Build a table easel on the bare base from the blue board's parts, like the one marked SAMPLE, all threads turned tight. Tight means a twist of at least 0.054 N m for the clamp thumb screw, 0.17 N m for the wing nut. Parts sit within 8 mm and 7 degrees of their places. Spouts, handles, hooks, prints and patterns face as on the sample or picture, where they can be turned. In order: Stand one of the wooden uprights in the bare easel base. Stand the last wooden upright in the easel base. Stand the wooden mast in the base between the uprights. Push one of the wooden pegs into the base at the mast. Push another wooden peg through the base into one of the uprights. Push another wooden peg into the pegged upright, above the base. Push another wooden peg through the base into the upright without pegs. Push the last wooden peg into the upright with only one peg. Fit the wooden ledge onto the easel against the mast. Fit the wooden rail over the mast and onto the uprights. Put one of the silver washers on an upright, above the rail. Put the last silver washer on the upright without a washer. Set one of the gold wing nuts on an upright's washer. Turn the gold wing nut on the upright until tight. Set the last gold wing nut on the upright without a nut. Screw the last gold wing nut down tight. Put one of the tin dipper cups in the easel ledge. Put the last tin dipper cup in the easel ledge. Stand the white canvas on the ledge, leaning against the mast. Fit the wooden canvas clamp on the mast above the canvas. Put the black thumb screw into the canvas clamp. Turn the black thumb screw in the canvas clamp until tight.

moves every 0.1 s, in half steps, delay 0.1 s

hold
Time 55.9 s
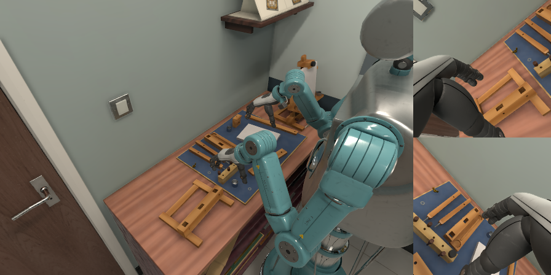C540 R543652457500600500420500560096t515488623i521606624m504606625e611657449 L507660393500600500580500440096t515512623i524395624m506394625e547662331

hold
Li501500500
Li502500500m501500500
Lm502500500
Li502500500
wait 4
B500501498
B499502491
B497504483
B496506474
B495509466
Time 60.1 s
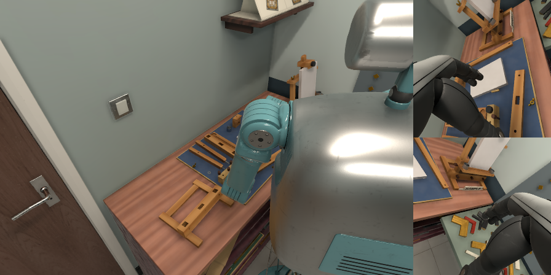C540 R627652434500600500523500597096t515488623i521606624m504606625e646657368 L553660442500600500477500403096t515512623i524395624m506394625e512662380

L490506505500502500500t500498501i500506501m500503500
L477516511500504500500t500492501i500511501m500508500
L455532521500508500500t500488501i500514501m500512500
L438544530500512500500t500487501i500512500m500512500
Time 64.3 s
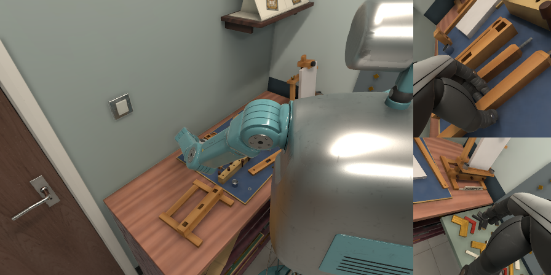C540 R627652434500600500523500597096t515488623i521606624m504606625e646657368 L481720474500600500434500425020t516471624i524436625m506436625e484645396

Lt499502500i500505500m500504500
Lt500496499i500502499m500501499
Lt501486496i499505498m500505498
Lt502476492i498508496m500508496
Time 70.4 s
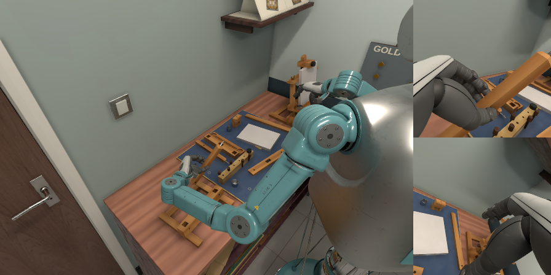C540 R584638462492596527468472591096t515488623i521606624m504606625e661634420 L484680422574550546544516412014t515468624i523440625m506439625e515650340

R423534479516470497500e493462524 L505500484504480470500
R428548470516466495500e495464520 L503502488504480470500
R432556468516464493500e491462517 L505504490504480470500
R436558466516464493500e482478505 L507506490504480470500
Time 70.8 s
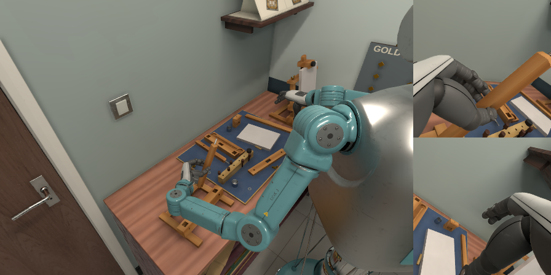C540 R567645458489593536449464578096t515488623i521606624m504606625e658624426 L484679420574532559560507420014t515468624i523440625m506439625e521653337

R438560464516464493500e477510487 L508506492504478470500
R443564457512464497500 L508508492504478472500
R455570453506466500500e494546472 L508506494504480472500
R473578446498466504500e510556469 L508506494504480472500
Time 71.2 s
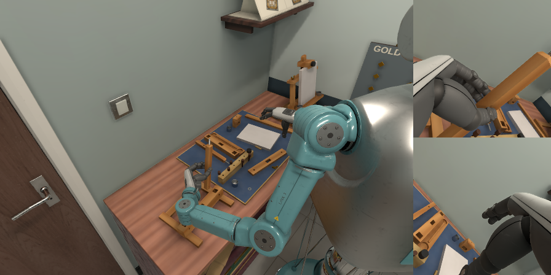C540 R554658450482589542429459558096t515488623i521606624m504606625e654624425 L486680418569514571572495431014t515468624i523440625m506439625e530656335

R484584441492466506500e526564462 L508504494504482474500
R492584440490468509500e530562460 L506502496503486480500
R495580442490470509500e526554460 L504502498501492488500
R495562456490478507500e518542467 L502502498502496494500
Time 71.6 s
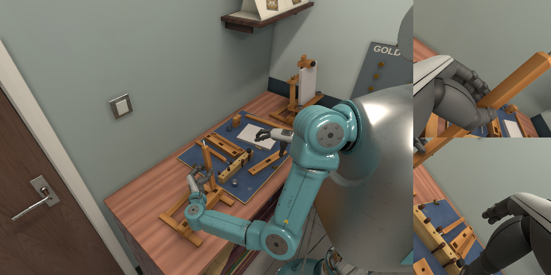C540 R551676438470590532419458542096t515488623i521606624m504606625e657636417 L487680418562501579578484439014t515468624i523440625m506439625e537657334

R496538472494486504500e511526477
R499518486
R500506496
hold
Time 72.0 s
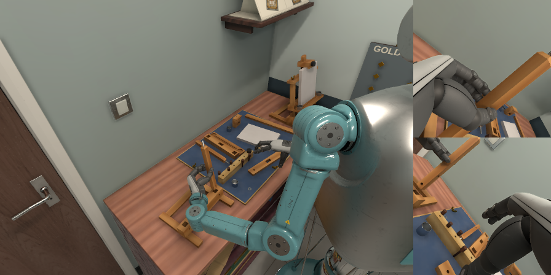C540 R550683432465590526417457536096t515488623i521606624m504606625e660643412 L487680417561499579578483440014t515468624i523440625m506439625e538658334

hold
R500500500500498500500 L500504502
L502508500
L504516500500498500500
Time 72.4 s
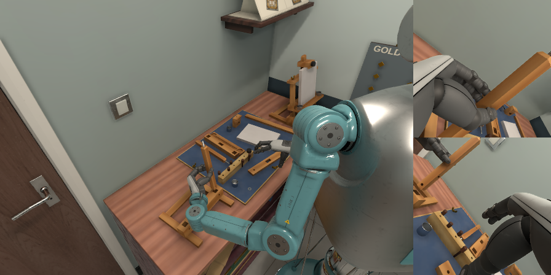C540 R550683432464590525417457535096t515488623i521606624m504606625e660643412 L487681417561500579578483440014t515468624i523440625m506439625e538658334

L506522500
L504522500500498502500
L502518498
L502514498
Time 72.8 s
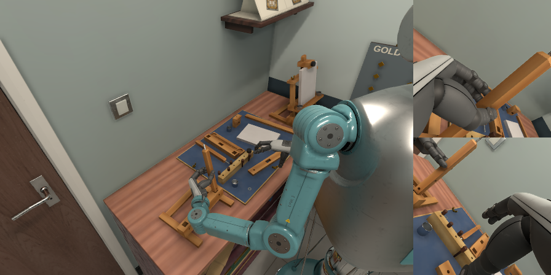C540 R550683432464590525417457535096t515488623i521606624m504606625e660642412 L488685417560500580579483441014t515468624i523440625m506439625e539659335

L502512498
L502514498
L502514498
hold
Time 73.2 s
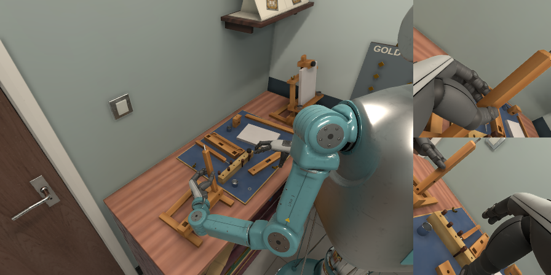C540 R550683432464590525417457535096t515488623i521606624m504606625e660642412 L488686417560499580579484441014t518468624i524439625m506440625e539659336

hold
hold
L508508494502500506500
L513506491507500512500
L512506491t498478492m500510496
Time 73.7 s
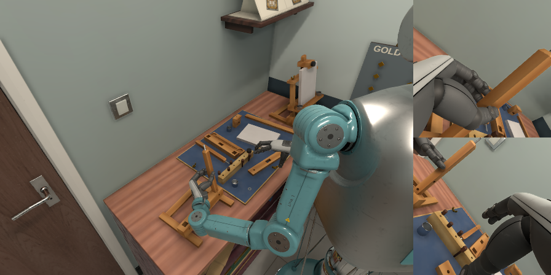C540 R550683432464590525417457535096t515488623i521606624m504606625e660642412 L488687417560500580579486441014t518468624i524439625m506440625e539659337

L502508496500500500500
L490510505491500488500
L483512513483500479500
L487510511485500483500
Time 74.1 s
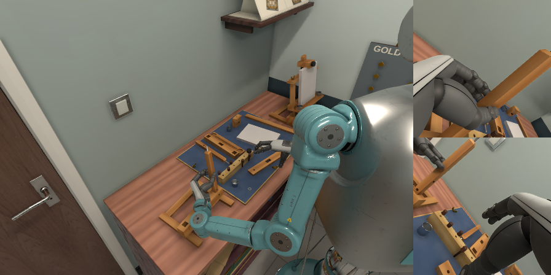C540 R550683432464590525417457535096t515488623i521606624m504606625e660642412 L489687417560499580580487441014t518468624i524439625m507439625e540659337

L496508502494500494500t497478492
L512504491507500512500
L519502483515500521500
L517504487511500515500
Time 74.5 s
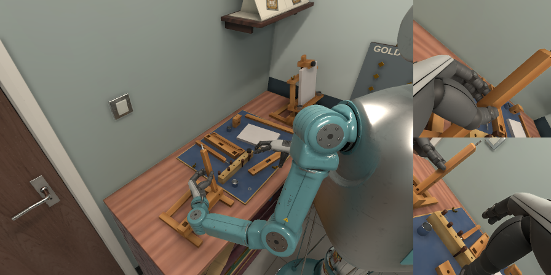C540 R550683432464590525417457535096t515488623i521606624m504606625e660642412 L487687418560500580579482441014t518468624i524439625m507439625e538659337

hold
L496508502496502496500
L490508507491500488500
L492508504491500490500
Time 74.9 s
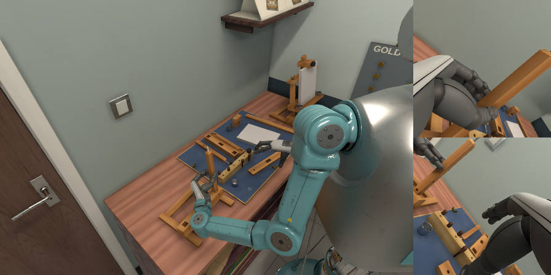C540 R550683432464590525417457535096t515488623i521606624m504606625e660642412 L489687416560499580580489440014t517468624i524439625m507439625e540660337

hold
hold
L500504500t497483494i499508497m499508497
L500502500t499494498i500503499m500503499
L500500500t500501500i500499500m500499500
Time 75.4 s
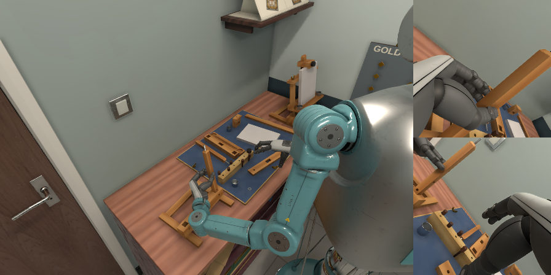C540 R550683432464590525417457535096t515488623i521606624m504606625e660642412 L488687417560499580579484441014t517468624i524439625m507439625e539659337

Lt500501500i500499500m500499500
Lt500502500i500498500m500498500
Lt500502500i500498500m500498500
L496500492t500505500i500494500m500493500
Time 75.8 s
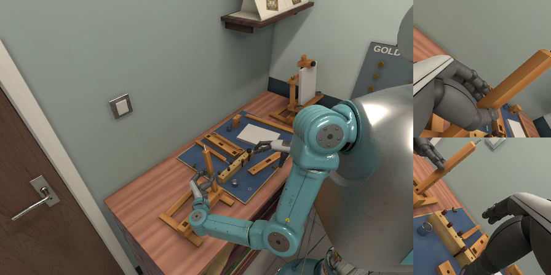C540 R550683432464590525417457535096t515488623i521606624m504606625e660642412 L488687417560500580579484441018t517471624i524437625m507437625e539659337

L487500483t499506500i500493500m500493500
L474500465t499504500
L465496454500500502500t499502500
L475480453497506510500t499501500m499499500
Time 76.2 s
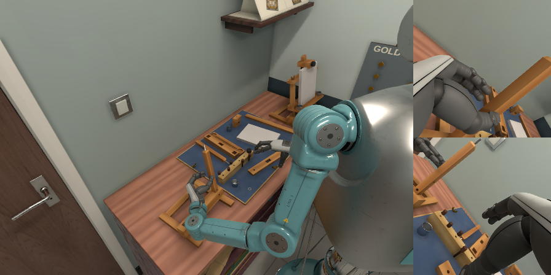C540 R550683432464590525417457535096t515488623i521606624m504606625e660642412 L484687412560500580579484441030t516476624i524430625m507430625e537658336

L492462460493510516500
L508446469491514525500
L517436475492518531500
L519434479490520531500
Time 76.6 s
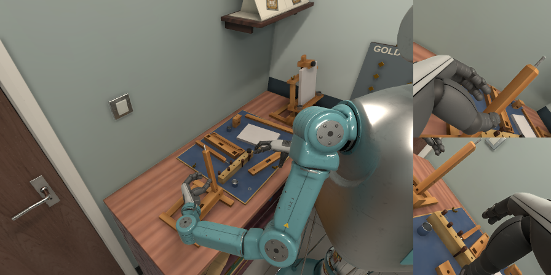C540 R550683432464590525417457535096t515488623i521606624m504606625e660642412 L483679404565513575576492435032t516477624i524430625m506430625e534655328

L517436483488518531500
L515440491486518531500
L514444497486518529500
L510450505484518527500
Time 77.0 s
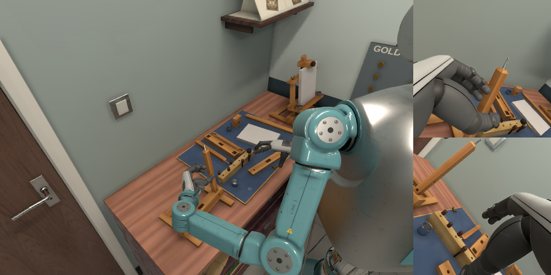C540 R550683432464590525417457535096t515488623i521606624m504606625e660642412 L487666401569535563567501426032t516477624i524430625m506430625e533649319

L507456512482516527500
L503460520480516527500e455462481
L501462524480514527500e449460485
L503464524480514527500
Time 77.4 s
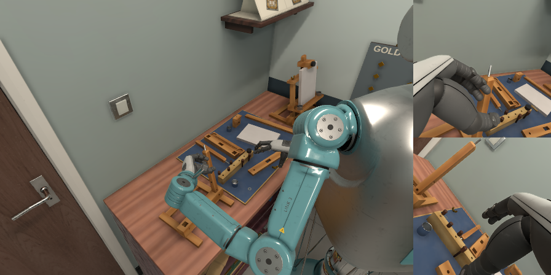C540 R550683432464590525417457535096t515488623i521606624m504606625e660642412 L488658403566557548557503418032t516477624i524430625m506430625e525642314

L503466524480514527500
L502468526478514527500
L502470526478514527500
L499474524478512527500
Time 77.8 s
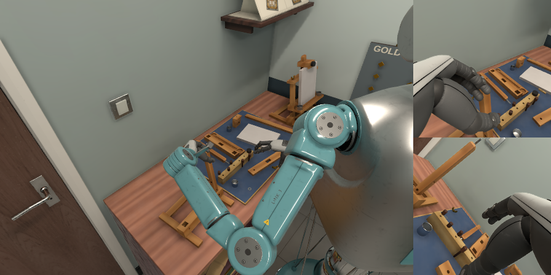C540 R550683432464590525417457535096t515488623i521606624m504606625e660643412 L489652408557576531548500412032t516477624i524430625m506430625e513633313

L499478524478512529500
L500480526478510529500e454476535
L498484526478510529500e456484541
L495486524478508529500
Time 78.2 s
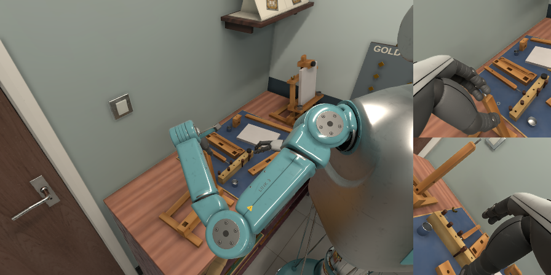C540 R550683432464590525417457535096t515488623i521606624m504606625e660642412 L488648412541590513541494409032t516477624i524430625m506430625e502625318

L495490524476508528500
L497490524478508527500
L497492522480508527500e464472542
L499494516485506521500e476484537
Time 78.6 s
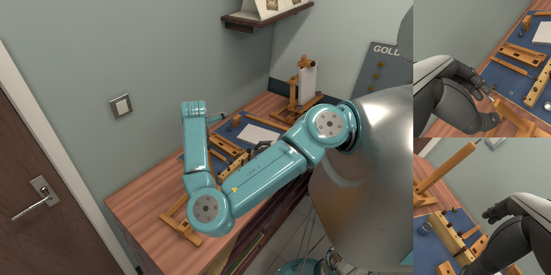C540 R550683432464590525417457535096t515488623i521606624m504606625e660643412 L486646417521598495538487408032t516477624i524430625m506430625e492618326

R500500500 L499496510491504513500e486492529
L498498504e495500514
hold
L500500500500500500500
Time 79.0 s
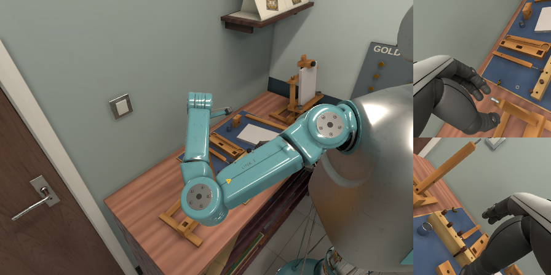C540 R550683432464590525417457535096t515488623i521606624m504606625e660642412 L486645418513599489536485408032t516477624i524430625m506430625e489616332

hold
L500502500
L500510498
L502518498498500498500
L504524498
L504526498
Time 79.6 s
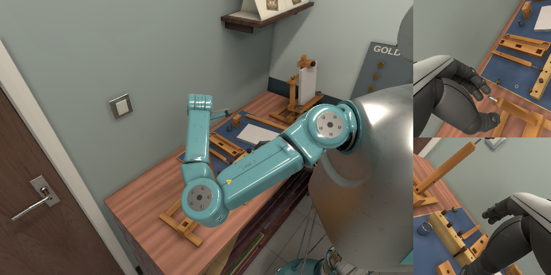C540 R550683432464590525417457535096t515488623i521606624m504606625e660642412 L486647418513598488536484408032t516477624i524430625m506430625e489616332

L504528496
L504528496
L504526496
L504524494
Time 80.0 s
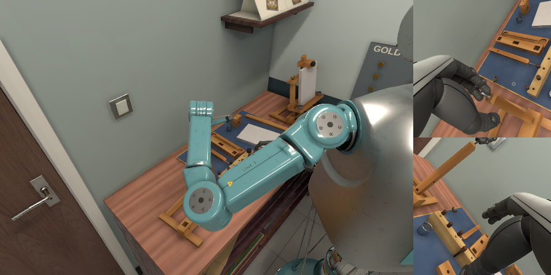C540 R550683432464590525417457535096t515488623i521606624m504606625e660642412 L487653417513598487536483408032t516477624i524430625m506430625e491618330

L504524492502498500500
L503526490m501500500
L505534490
L503538490m501499501
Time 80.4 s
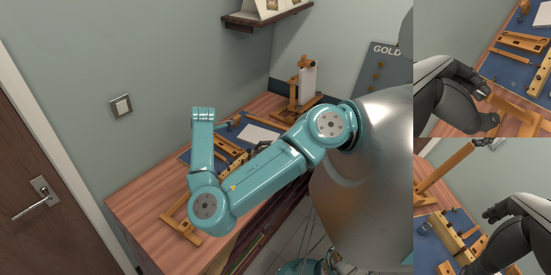C540 R550683432464590525417457535096t515488623i521606624m504606625e660642412 L487656417513599490537486408030t516477624i524431625m506431625e493620328

L504538492496500498500
L506538492m500498501
L506538492
L504536492i499497501
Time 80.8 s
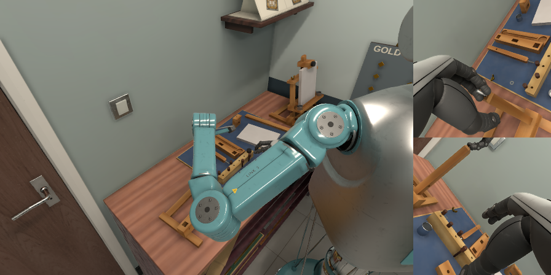C540 R550683432464590525417457535096t515488623i521606624m504606625e660642412 L488660416513599491537487408030t516477624i524431625m507431625e494621327

L504534492m500497502
L503536490i500496502
Li500495502m501495502
Lm501494503
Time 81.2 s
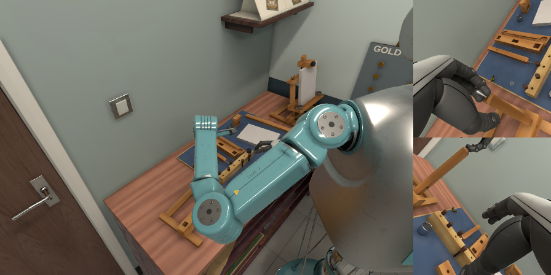C540 R550683432464590525417457535096t515488623i521606624m504606625e660642412 L488661416512599493537489408029t516477624i523433624m506433624e495622326

Li500493503m501493503
Lm501493503
R498498502 L503534490i500492503
R498488502500502500500 L502528492m501493502
R500476504502504500500 L500518496i501493502m501494502
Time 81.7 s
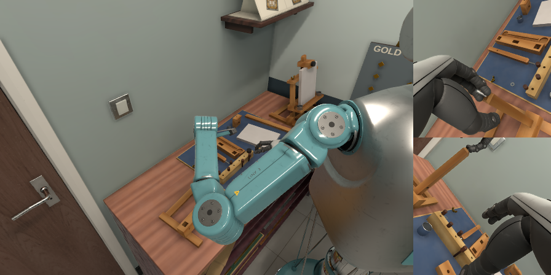C540 R550683432464590525417457535096t515488623i521606624m504606625e660642412 L488661417512599494537490408030t516477624i523431625m506431625e495622326

R504452504504506498500 L498496500m501495502
R510432503506508498500 L496472506
R512420503506510498500 L491448513496502498500m500499501e475474522
R512422503508510498500 L487436511500506500500i500500499m500501500
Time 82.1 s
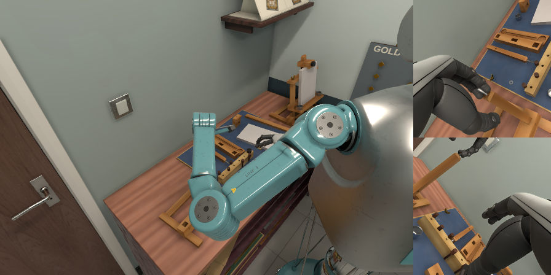C540 R551673433466589529418457537096t515488623i521606624m504606625e661641414 L487659417514599490537485408037t516477624i524425627m507425627e493621328

R508440502506508498500e495480516 L481450511504518502500i499504498m500503499
R504464502e497484512 L473470512508530502500i499505498m499504498
R502484500502502500500e498492506 L467482514510536501500m499504498
L465486514510538501500i500502500
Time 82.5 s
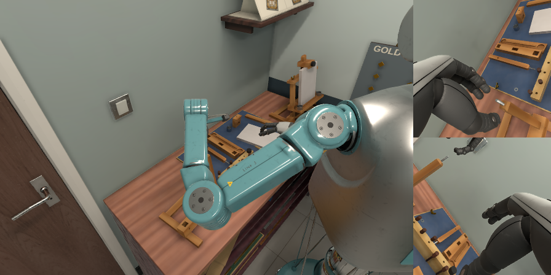C540 R553660433469589534419456540096t515488623i521606624m504606625e660637418 L483648419512599491526488404034t516477624i524428626m507427626e490617331

L467488514510536501500
L469488512510534501500
L477490509508526502500
L484494507504516502500
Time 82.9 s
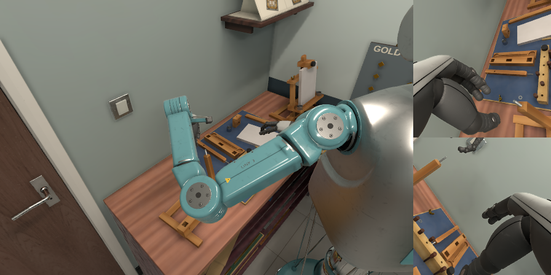C540 R554660433469588535420456540096t515488623i521606624m504606625e660637418 L476645422509599496499496400032t516477624i524430626m506430625e488616335

L494498502502508500500
L498500500
hold
hold
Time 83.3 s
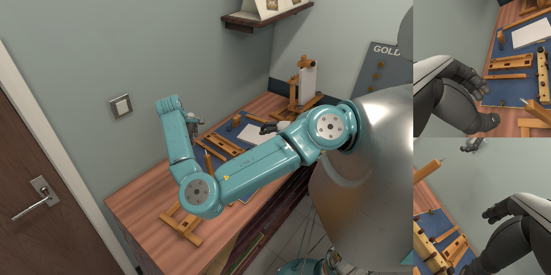C540 R554660433469588535420456540096t515488623i521606624m504606625e660637418 L474644423509600497491498400032t516477624i524430626m506430625e487616336

B500503495
B502511482
B505521464
B507530450
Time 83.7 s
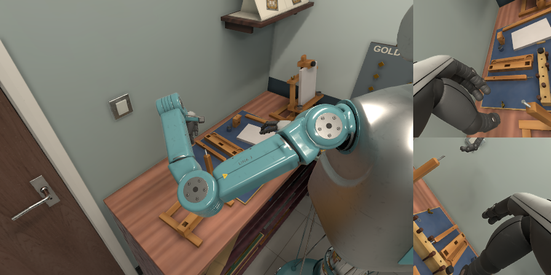C540 R554659435470588536421456542096t515488623i521606624m504606625e660637417 L475644426509600497489498401032t516477624i524430626m506430625e485616339

B508534442
B509533443
R502500500 B507529451
B505520465
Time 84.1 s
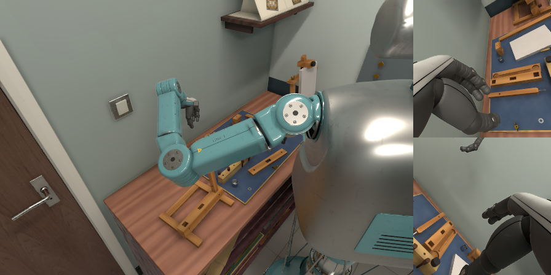C540 R554660447476588540428456554096t515488623i521606624m504606625e656637412 L474645452508600495473498404032t516477624i524430626m506430625e471616364

B502509483
hold
hold
hold
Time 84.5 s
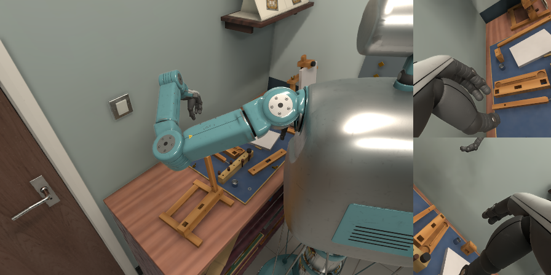C540 R555660453479588542432456559096t515488623i521606624m504606625e655637410 L476645463508600495467498406032t516477624i524430626m506430625e467616375

hold
hold
hold
hold
